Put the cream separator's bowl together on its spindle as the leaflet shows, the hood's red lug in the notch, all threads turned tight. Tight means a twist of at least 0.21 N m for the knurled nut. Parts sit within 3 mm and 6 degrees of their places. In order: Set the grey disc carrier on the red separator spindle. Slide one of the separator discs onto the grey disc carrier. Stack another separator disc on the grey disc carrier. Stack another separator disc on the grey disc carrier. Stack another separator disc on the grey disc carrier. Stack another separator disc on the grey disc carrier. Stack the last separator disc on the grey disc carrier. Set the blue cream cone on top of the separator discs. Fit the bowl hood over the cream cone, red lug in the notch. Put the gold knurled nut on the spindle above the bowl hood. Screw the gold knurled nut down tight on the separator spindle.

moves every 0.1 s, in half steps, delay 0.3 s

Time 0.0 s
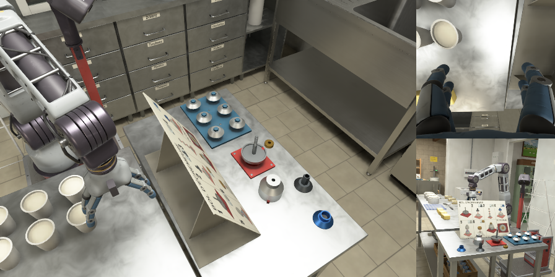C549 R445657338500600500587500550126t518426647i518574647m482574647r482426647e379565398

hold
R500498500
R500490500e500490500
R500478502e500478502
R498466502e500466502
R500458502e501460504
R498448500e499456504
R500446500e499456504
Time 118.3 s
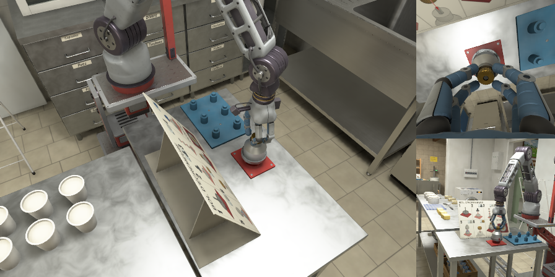C549 R534669401500600500473500596024t518480646i518520647m482520646r482480647e481536436

Rt500505500i500495500m500495500r500505500
Rt500505500i500495500m500495500r500505500
R500500500500502500500t500505500i500495500m500499500r500501500
R500500500500506500500t500502499i500496498m500496498r500505498
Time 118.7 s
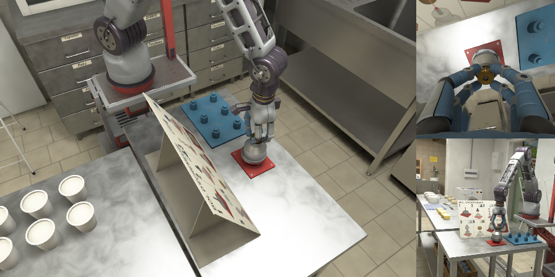C549 R534669401500600500473500596014t518485646i518515647m482515646r482485647e481536436

R500500500500512500500t500505497i500490495m500490495r500511495
R500500500500528500500t500506496i500490495m500488495r500512495
R500500500500550500500
R500498500500584500500
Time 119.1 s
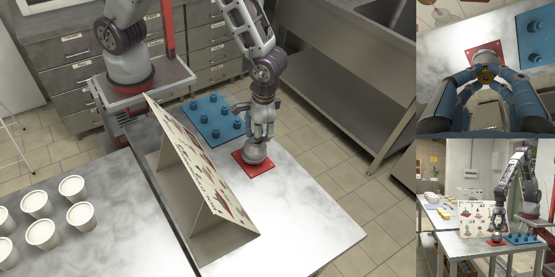C549 R534669401500600500476500597008t518488647i518512647m482513647r482487647e481536436

R500498500500610500500
R500498500500624498500
R500498500500626498500t500506498i500490496m500488495r500512495
R500498500502628498500t500507497i500489495m500486494r500514494
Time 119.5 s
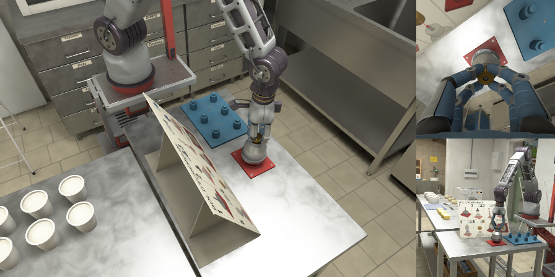C549 R534670401500600500520500598005t519490645i518510646m482512646r482488646e481536436

R500498500502628500500i500488495
R500498498502628500500t499507497
R500498500500626500500
R500498498500626500500
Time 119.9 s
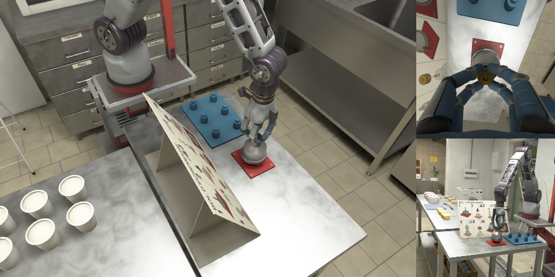C549 R534670402500600500583500556004t519490645i518510645m482512646r482488646e481536436

R500498498500626498500
R500498498500628498500
R498498498500628498500
R498498498502626500500
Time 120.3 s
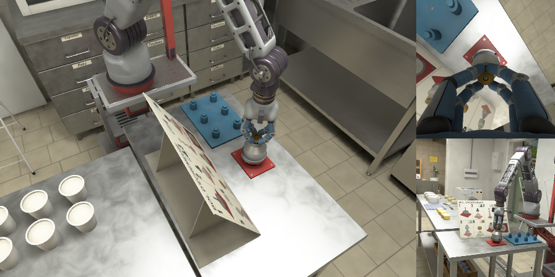C549 R534670402500600500596500472002t519492645i518509645m482512646r482488646e481537436

R498498498502626500500
R498498500500628500500
R498498500500628498500
R498498500500628498500
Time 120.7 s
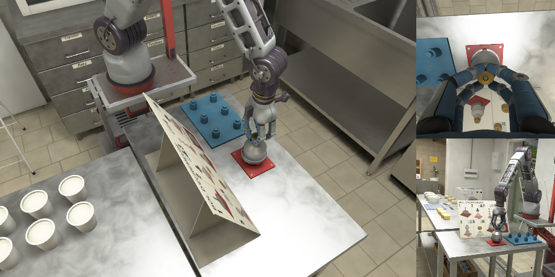C549 R534670401500600500528500404002t519492645i518509645m482512646r482488646e481537436

R498498500500626500500
R498498500500626500500
R498498500500626498500
R498498500500628498500
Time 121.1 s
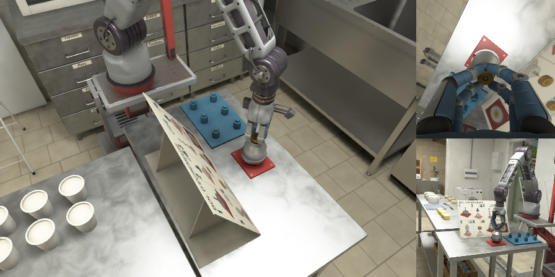C549 R534670401500600500452500412002t519491645i518509645m482511646r482488646e481537436

R498498500502624500500
R500498500502602500500
R500498500500576500500
R500498502498542500500
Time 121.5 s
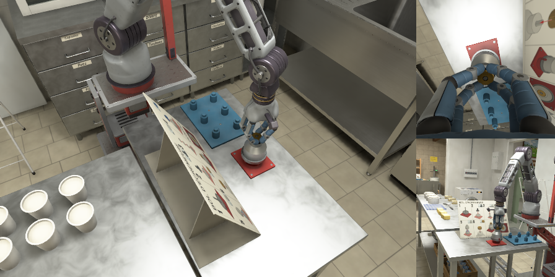C549 R534670401500600499402500482001t519491645i518509645m482511646r482488646e481537436

hold
R500498500500502500500
hold
hold
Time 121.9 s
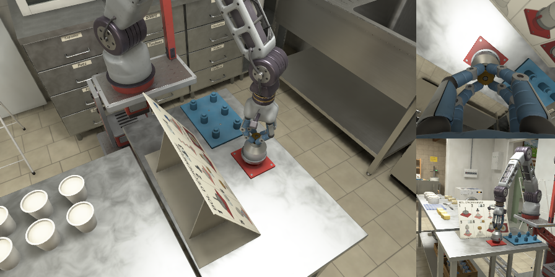C549 R534670401500600500407500537001t519492645i518509645m482511646r482488646e481537436

hold
hold
hold
R500496500
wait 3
Rt499502499i500494497m500492497r500509496
R500496500500498500500t499495501i500503500m500501500r500500499
R500496500500496500500t499490501i500510501m500507500r500493500
R500498500500494500500t500490501i500511501m500508500r500493500
R500500500500490500500t500492501i500510501m500507501r500493501
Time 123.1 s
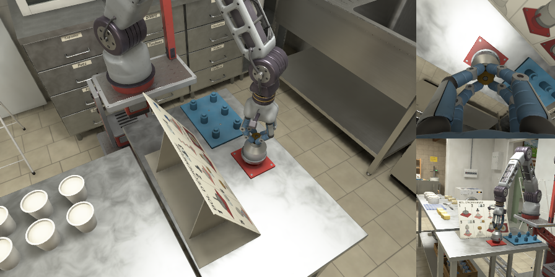C549 R534670401500600500407500537002t519491645i518509645m482512646r482488646e481537436

R500502500500472500500t500497501i500504501m500503501r500497501
R500500500500448500500
R498500500500416500500t500501500i500499500r500501500
R498500500498390500500
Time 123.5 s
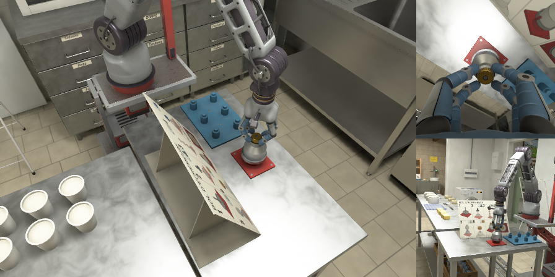C549 R534670401500600500405500532025t519480646i518520647m482520647r482480647e481536436

R500500500498378500500
R500500502500374502500
R500500500500374502500
R500500500500372500500
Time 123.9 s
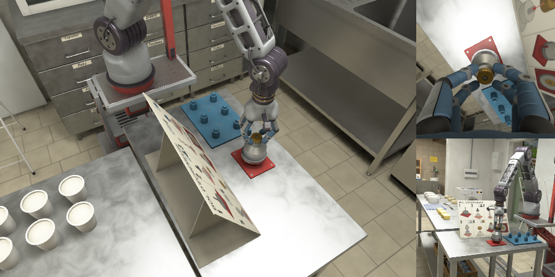C549 R534670401500600499405500470024t518480647i518520647m482520647r482480647e481536436

R500500500500374500500
R500500500500374500500
R500500500498374500500
R500500500498372500500
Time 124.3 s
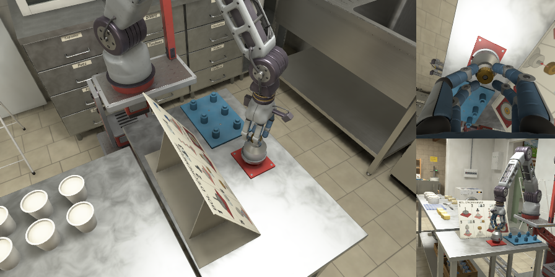C549 R534669401500600500453500412024t518480647i518520647m482520647r482480647e481536436

R500500500500372502500
R500500500500374502500
R500500500500374500500
R500500500500374500500
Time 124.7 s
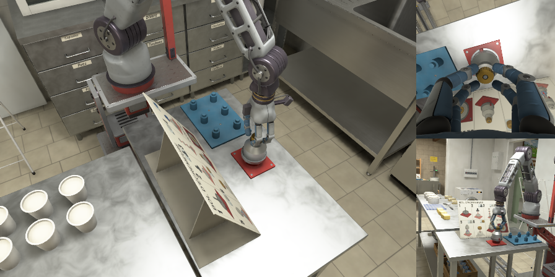C549 R534669401500600499539499408024t518480647i518520647m482520647r482480647e481536436

R500500500500372500500
R500500500498372500500
R500500500498374500500
R500500500498374502500
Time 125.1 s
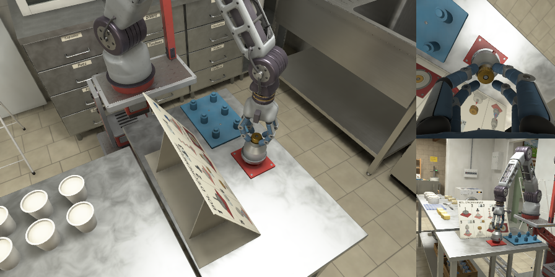C549 R534669401500600500596500472024t518480647i518520647m482520647r482480647e481536436

R500500500500374502500
R500500500500374502500
R500500500500374500500
R500500500500376500500
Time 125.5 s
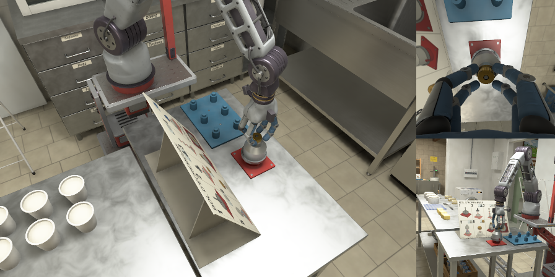C549 R534669401500600499575500566024t518480647i518520647m482520647r482480647e481536436

R500500500498398500500
R500500500498424500500
R500500502500458500500
R500500500
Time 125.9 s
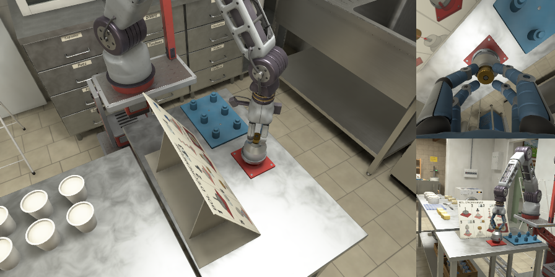C549 R534669401500600500508500600024t518480647i518520647m482520647r482480647e481536436

hold
hold
Rt500504500i500496500m500496500r500504500
Rt500505500i500494500m500494500r500506500
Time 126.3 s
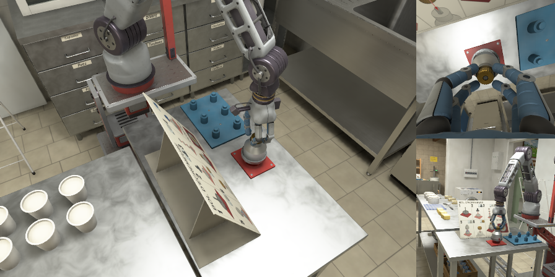C549 R534670401500600500473500596024t518480647i518520647m482520647r482480647e481536436

Rt500505500r500506500
Rt500505500i500494500m500494500r500506500
R500500500500502500500t500505500i500494500m500494500r500503500
Rt500505500i500494500m500499500r500501500
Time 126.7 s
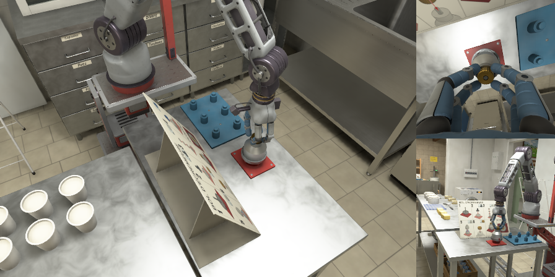C549 R534669401500600500473500596014t518485647i518515647m482515647r482485647e481536436

R500500500500506500500t500500499i500494499m500500499r500500499
R500500500500512500500t500499499i500493499
R500500500500530500500t500503499i500496499m500496499r500504499
R500500500500550500500t500508498i500492497m500491497r500510497
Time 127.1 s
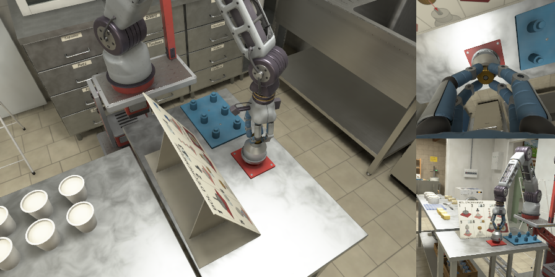C549 R534669401500600500475500597007t518488647i518511648m482514647r482486647e481536436

R500500500500582500500t500511496i500488494m500485494r500515494
R500500500500608500500t500511496i500484492m500483493r500517493
R500500500500622500500t500506498i500489495m500488495r500512495
R500500498500624498500m500487495r500512495
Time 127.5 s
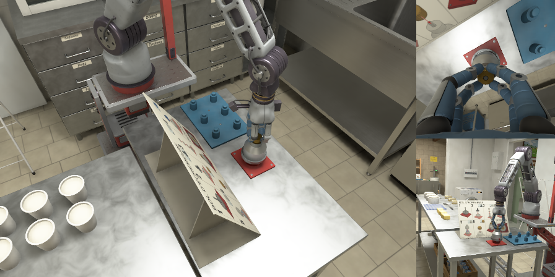C549 R534669401500600500500500600003t519491646i518509647m482513647r482487647e481536436

R500500498500624498500t499505497i500488494m500486494r500514494
R500500498502626500500t499506497i500486494m500484494r500515494
R500500498502626500500i500486493m500484493r500516493
R500500498500624500500
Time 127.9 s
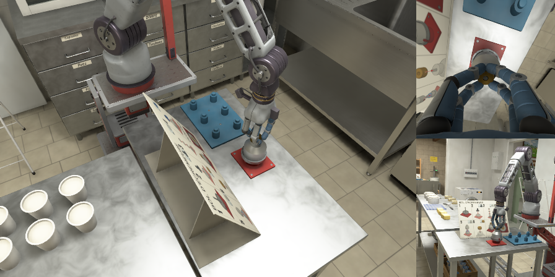C549 R534670402500600499582500558000t519494645i518508646m482512647r482488647e481536436

R500500498500624500500t499506497
R500500498500626498500
R498500498500626498500
R498498498500624500500
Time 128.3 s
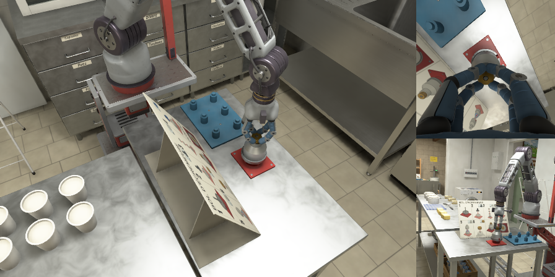C549 R534670402500600500599500485000t519494645i518508646m482512647r482488647e481536436

R498500498502624500500
R498500498502626498500
R496500499500626498500
R496500499500622500500
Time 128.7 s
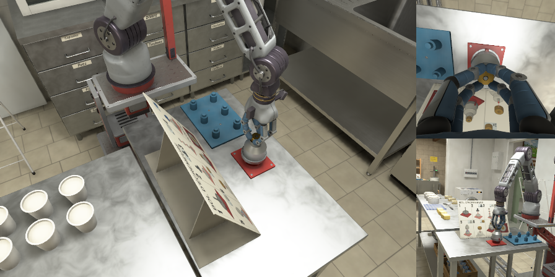C549 R534670402499600499552500415000t519494645i518508646m482512647r482488647e481537436

R496498501502606500500
R496498501502586500500
R496500501500562500500
R498500500500544500500
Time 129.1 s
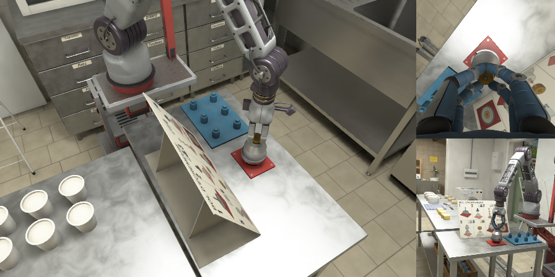C549 R534670401500600500462500408000t519494645i518508646m482512646r482488647e481537436

R498498500500524500500
R498498500500510500500
hold
hold
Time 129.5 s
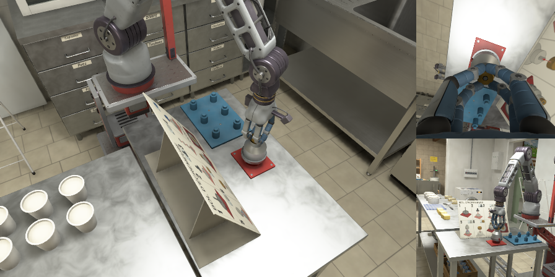C549 R534670401500600500433500425000t519493645i518506646m482512646r482488646e481537436

R498498502500528500500
R498498502500552500500
R498498502500544500500
R498498500500520500500
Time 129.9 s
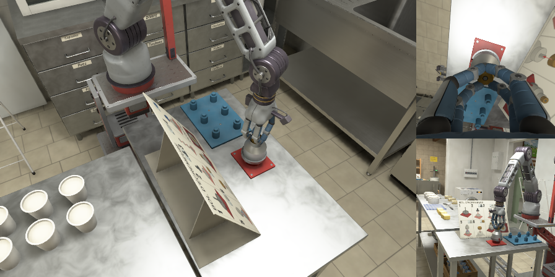C549 R534670401500600500432500427000t519493645i518506646m482512646r482489646e481537436

hold
hold
R498498502500520500500
R498498502500538500500
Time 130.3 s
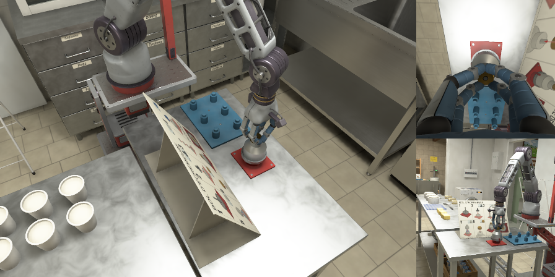C549 R534670401500600500416500445000t519493645i518506646m482512646r482489646e481537436

R498498502500532500500
hold
hold
R498498500500522500500
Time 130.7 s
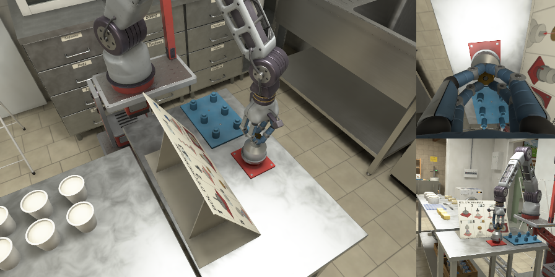C549 R534670401500600500409500459000t519493645i518506646m482512646r482489646e481537436

R498498502500538500500
R498498502500532500500
hold
hold
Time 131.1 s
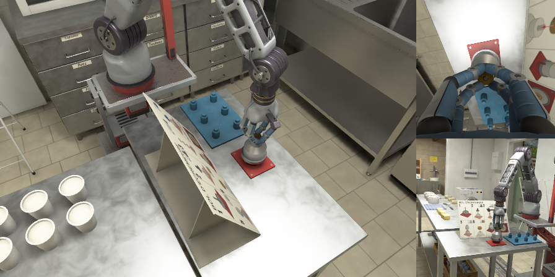C549 R534670401500600500405500468000t519493645i518506646m482512646r482489646e481537436

hold
R498498502500500500500t499505497i500491495m500487494r500511494
R498498502500496500500t499495500i500504499m500498498r500500498
R498498502500494500500t500483501i500517501m500511500r500487500
R498498502500492500500t500480502i500522502m500516501r500483501
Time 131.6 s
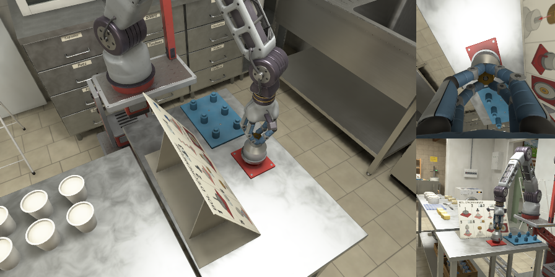C549 R534670401500600500403500476000t519493645i518505646m482512646r482490646e481537436

Rt500482501i500521501m500517501r500483501
Rt500493500i500511500m500509500r500491500
Ri500504500m500503500r500497500
Rt500501500
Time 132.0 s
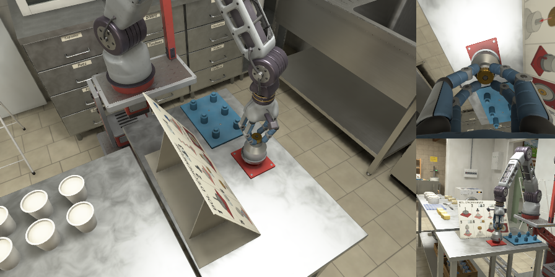C549 R534670401500600500404500472024t519478646i518518646m482520646r482480646e481536436

Ri500499500m500499500r500501500
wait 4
R500502500
hold
hold
hold
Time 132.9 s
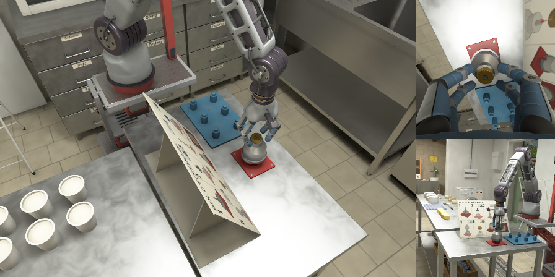C549 R534670401500600500404500471041t519472647i518528647m482528647r482472646e481536436

R500476500
R500448500
R500412500
R500394500
